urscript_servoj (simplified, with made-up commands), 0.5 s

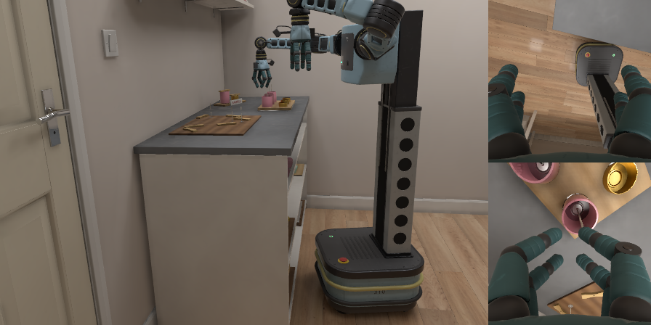R joints 88 83 -84 81 -91 94 48, 437 -543 959, 0 0 -100, -64 77 0, 17, tips 18 -16 131, 19 18 132, -19 16 131, -19 -16 131. L joints 144 75 -117 124 -64 104 -41, 350 289 1095, 0 0 -100, 0 -100 0, 112, tips 19 66 131, 19 -66 131, -19 -66 131, -19 66 131. Torso joints 672. Base. Camera 563 1752 1171, -1 -96 -27, -100 2 -4
right: servoj([1.5383, 1.4400, -1.4720, 1.4068, -1.5861, 1.6386, 0.8429])
right: rq_move(215)
right: set_thumb([0.018, -0.016, 0.131])
right: set_index([0.019, 0.018, 0.132])
right: set_middle([-0.019, 0.016, 0.131])
right: set_ring([-0.019, -0.016, 0.131])
left: servoj([2.5134, 1.3053, -2.0386, 2.1624, -1.1257, 1.8133, -0.7151])
left: rq_move(0)
left: set_thumb([0.019, 0.066, 0.131])
left: set_index([0.019, -0.066, 0.131])
left: set_middle([-0.019, -0.066, 0.131])
left: set_ring([-0.019, 0.066, 0.131])
set_torso([0.672])
set_base([0.000, 0.000, 0.0000])

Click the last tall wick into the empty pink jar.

right: servoj([1.5139, 1.4895, -1.4770, 1.5039, -1.5781, 1.6065, 0.8912])
right: rq_move(219)
right: set_index([0.019, 0.016, 0.130])
left: servoj([2.5138, 1.3054, -2.0383, 2.1632, -1.1253, 1.8135, -0.7143])
set_base([0.000, 0.000, 0.0003])
